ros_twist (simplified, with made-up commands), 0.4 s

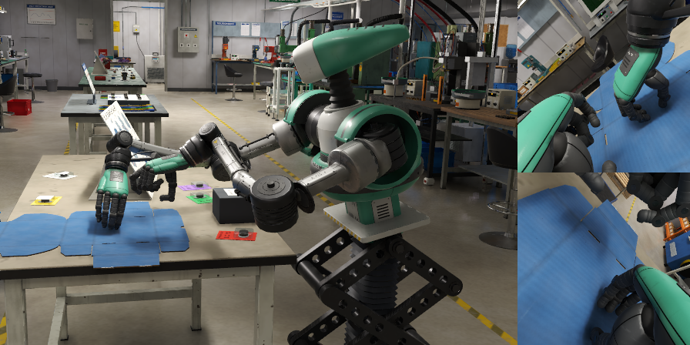R 656 -114 17, 15 1 -99, 3 100 2, 26, tips 13 27 123, 20 67 124, 4 69 125, -12 71 122, -28 73 109. L 574 -39 96, 30 0 -95, -95 2 -30, 29, tips 16 -16 107, 16 -77 107, 6 -44 74, -10 -40 66, -22 -39 60. Base. Camera 705 1524 494, -25 -95 -20, -97 25 3

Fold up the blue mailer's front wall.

right_twist: {linear: {x: 0.000, y: 0.000, z: 0.000}, angular: {x: 0.00, y: 0.00, z: 0.00}}
right_gripper: {position: 0.023}
right_thumb: {thumb_x: 0.000, thumb_y: 0.002, thumb_z: 0.000}
right_index: {index_x: 0.000, index_y: 0.000, index_z: 0.000}
right_middle: {middle_x: 0.000, middle_y: 0.000, middle_z: 0.000}
right_ring: {ring_x: 0.000, ring_y: 0.000, ring_z: 0.000}
right_little: {little_x: 0.000, little_y: 0.000, little_z: 0.000}
left_twist: {linear: {x: -0.168, y: -0.053, z: -0.072}, angular: {x: 0.01, y: 0.37, z: 0.00}}
left_gripper: {position: 0.029}
left_thumb: {thumb_x: 0.000, thumb_y: 0.000, thumb_z: 0.000}
left_index: {index_x: 0.000, index_y: 0.000, index_z: 0.000}
left_middle: {middle_x: 0.000, middle_y: 0.000, middle_z: 0.000}
left_ring: {ring_x: 0.000, ring_y: 0.000, ring_z: 0.000}
left_little: {little_x: 0.000, little_y: 0.000, little_z: 0.000}
cmd_vel: {linear: {x: 0.000, y: 0.000}, angular: {z: 0.000}}
